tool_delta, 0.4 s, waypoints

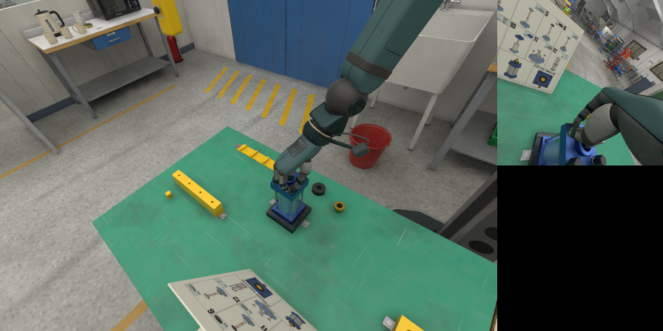R 56 464 359, 0 100 0, -96 0 -28, 2, tips 16 34 124, 16 58 126, 7 44 71. Base. Camera 645, -8 72 69, 99 11 0

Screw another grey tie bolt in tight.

R500500500500500500507t497495500i503504500m500500499 B500500500
